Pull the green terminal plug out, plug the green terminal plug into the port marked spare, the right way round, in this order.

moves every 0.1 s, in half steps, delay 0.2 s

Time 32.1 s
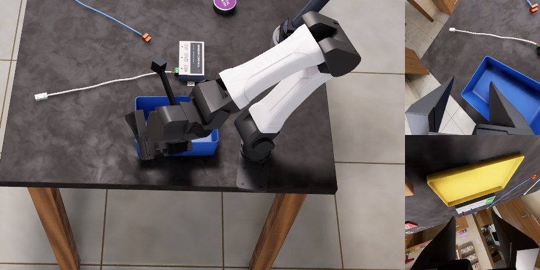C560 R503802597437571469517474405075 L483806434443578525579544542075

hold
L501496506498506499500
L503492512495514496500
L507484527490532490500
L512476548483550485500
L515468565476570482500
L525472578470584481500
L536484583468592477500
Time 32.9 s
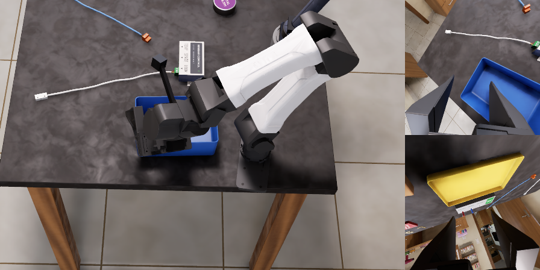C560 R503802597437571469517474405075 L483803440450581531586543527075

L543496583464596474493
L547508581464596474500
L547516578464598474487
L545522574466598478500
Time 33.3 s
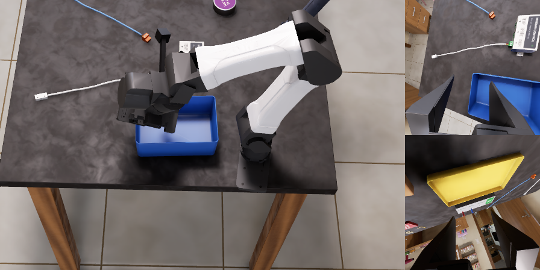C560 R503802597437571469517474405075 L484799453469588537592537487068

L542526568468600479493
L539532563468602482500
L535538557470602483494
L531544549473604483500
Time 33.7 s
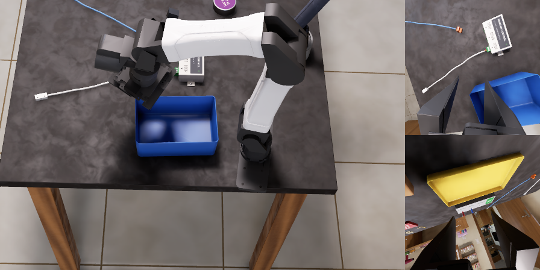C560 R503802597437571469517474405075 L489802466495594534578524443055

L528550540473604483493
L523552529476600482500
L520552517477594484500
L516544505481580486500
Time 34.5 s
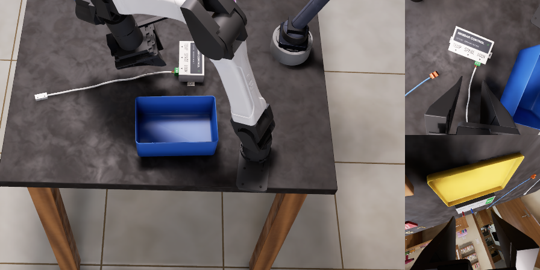C560 R503802597437571469517474405075 L494815480527596506510503401042

L499502492
hold
hold
hold
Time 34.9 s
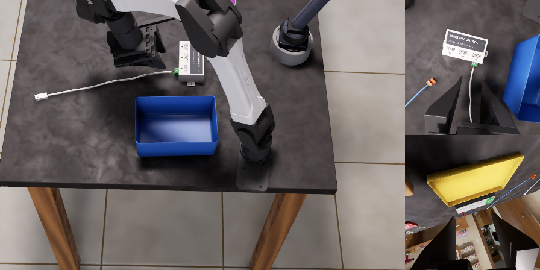C560 R503802597437571469517474405075 L495816480528596503504502400042

L502514504500506497492
L505526514504506495500
L510540517506506492500
L514552518505508489500
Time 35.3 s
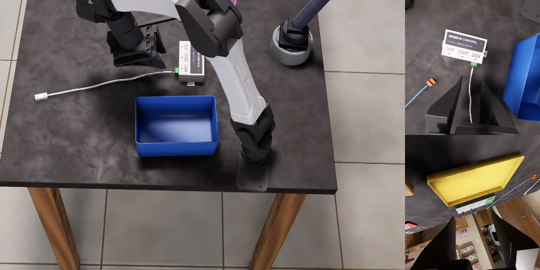C560 R503802597437571469517474405075 L495816480528596503503502400034

L523564516505508486500
L531570512503508482500
L534566507501508481500
L535558503498508482500
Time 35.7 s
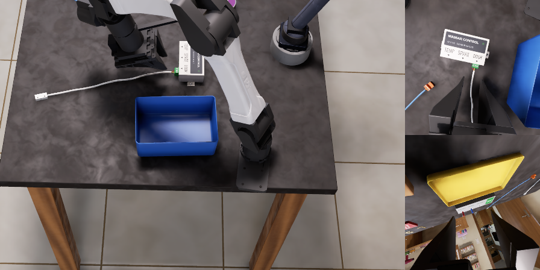C560 R503802597437571469517474405075 L497822481533594503501502400034

L530546502
L526538504501506488500
hold
hold
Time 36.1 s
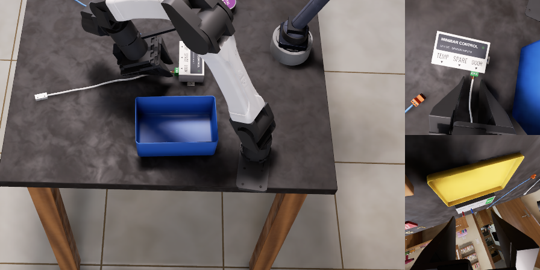C560 R503802597437571469517474405075 L500827481538593500500500400034

L511520505
hold
hold
L519518501499498492500
L522520501495492489500
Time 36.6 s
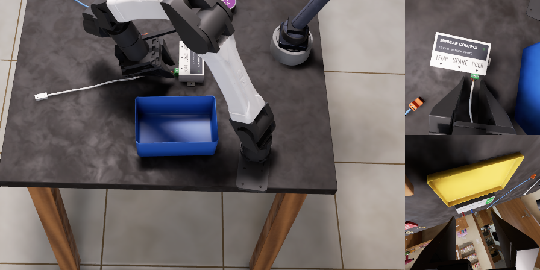C560 R503803597437571469517474405075 L500828481538593501500501400034

L522520501
L518518503494492491500
hold
hold
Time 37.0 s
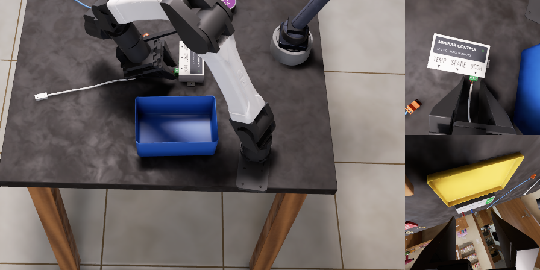C560 R503803597437571469517474405075 L502828480539592500501499400034

hold
L512516504497496493466
hold
hold
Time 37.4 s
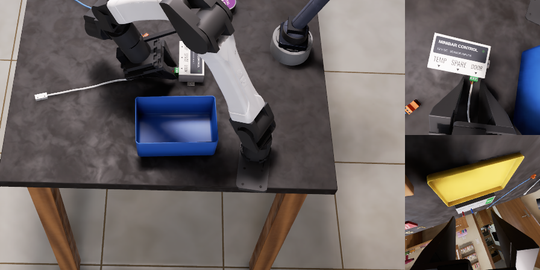C560 R503803597437571469517474405075 L502828480539592500502499400027

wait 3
L470498508507500515500
L430480511514504535500
L399472513518504550500
L376464519521504560500
L353456522524502569500
L336448522525502578500
L322442524526500583500
L316440525527500586500
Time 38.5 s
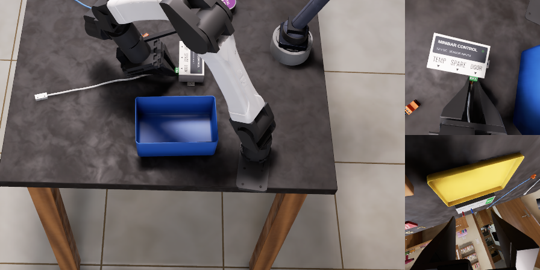C560 R503803597437571469517474405075 L500828479537593500502499400014

L347448527523498571500
L383460532520498554500
L464474526509500519500
L550504516494504481500
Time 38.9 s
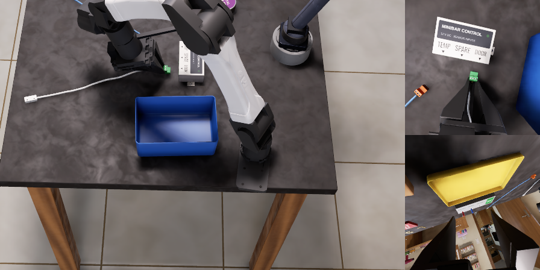C560 R503803597437571469517474405075 L485824482516598508503508400014

L563514506490504473500
L556514501
hold
hold
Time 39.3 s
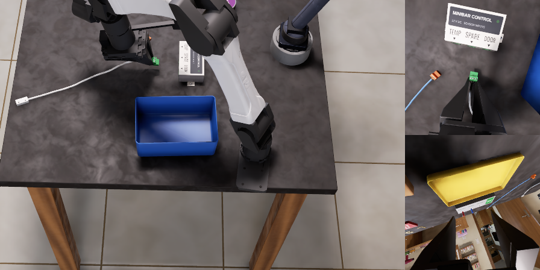C560 R503803597437571469517474405075 L489824485520598507499507400014

L524510498
L523510499
L521506508498496486500
L523504516499496484500
L532504523496494478500
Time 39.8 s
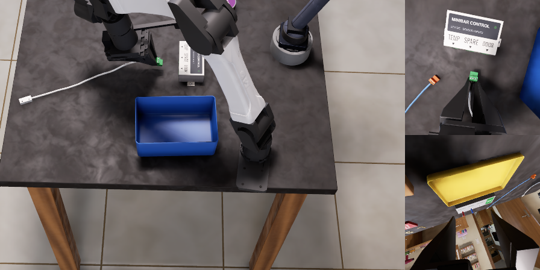C560 R503803597437571469517474405075 L490823484521598506500507400014

L543506529494494474500
L544510532493496473500
L543516529492496474500
L537518524492496474500
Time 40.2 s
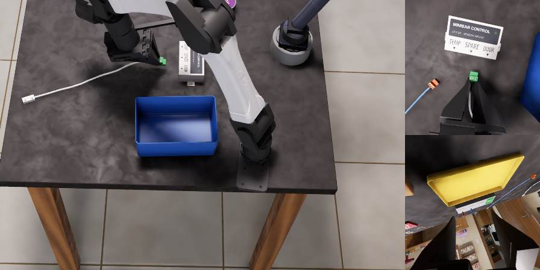C560 R503803597437571469517474405075 L493824486526596505500505400014

L530518519494496478500
L521510515495496484500
hold
hold
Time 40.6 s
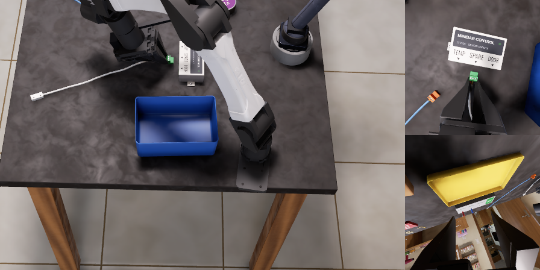C560 R503803597437571469517474405075 L497827488535594501500501400014

L509498511
hold
hold
L515500511499496487500
L521500508499496484500
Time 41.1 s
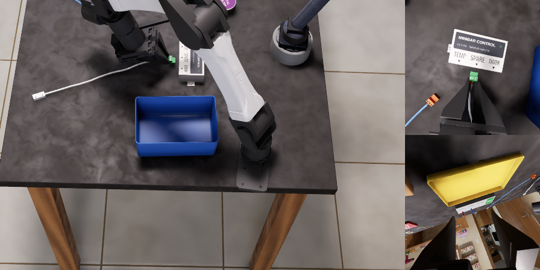C560 R503803597437571469517474405075 L498827488536593501501501400014

L528498506498496479500
L532498503496496478500
L536498501495496476500
L540500499493498475500
L541500498490498476500
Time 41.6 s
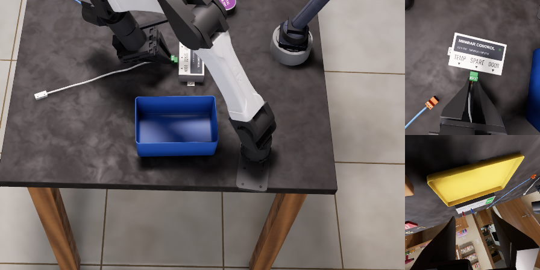C560 R503803597437571469517474405075 L500827488541591501502500400014

L547502497490498473500
L551502495488498469500
L555498493486498468500
L561488490486496465500
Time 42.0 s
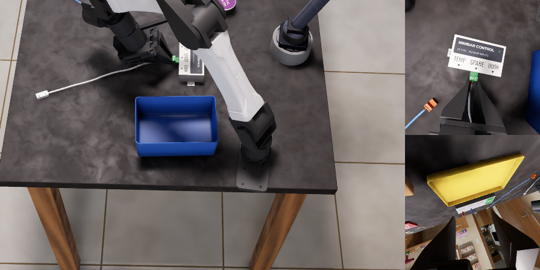C560 R503803597437571469517474405075 L500828489542591501502500400014

L565476492487496466500
L563474491
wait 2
L595450485487498461500
L624428479484498454500
L646420482483496445500
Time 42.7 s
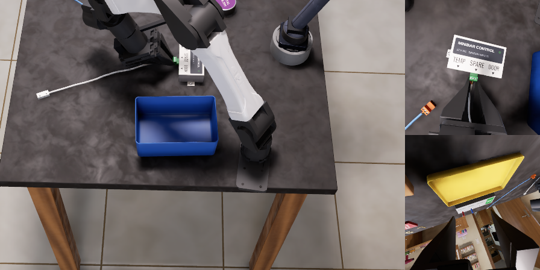C560 R503803597437571469517474405075 L501828488544590500502499400014

L667416487481494434500
L681416495479492423500
L694414502477488412500
L697412504477488409500
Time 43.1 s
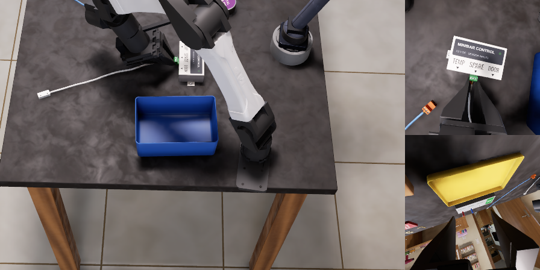C560 R503803597437571469517474405075 L502828489541591502502501400014

L689412505477486412500
L660422504481488424500
L622438502483490441500
L583454501487494461500
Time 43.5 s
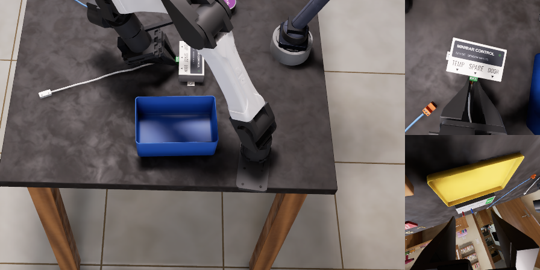C560 R503803597437571469517474405075 L501828488538592501502501400014

L542470500491496479500
L507484497495500494500
L477496498497502508500
L467500498498504513500
L461502499499504514500
L463502500499504514500
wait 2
L484500505501504506500
L499500509501502498516
L501498508
L503500507500502497500
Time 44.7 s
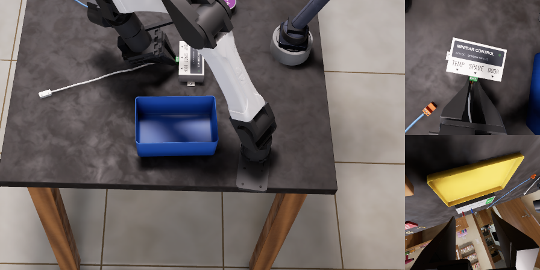C560 R503803597437571469517474405075 L501828488538592501502501400025

hold
L502498501
L496476502499502502500
L487452501499502509500
L474422501500502524500
L458396500500502542510
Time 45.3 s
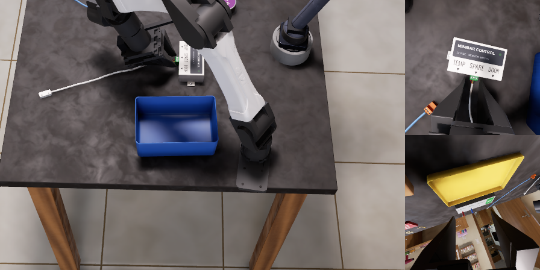C560 R503803597437571469517474405075 L501827489538592502501501400030

L450382498499502559500
L447380499498500568513
L454402496497498562500
L465430494495496551500
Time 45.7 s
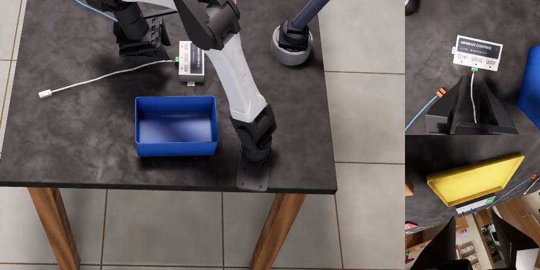C560 R503803597437571469517474405075 L495813489516599503499503400045

L472458494494496535500
hold
L483482500
hold
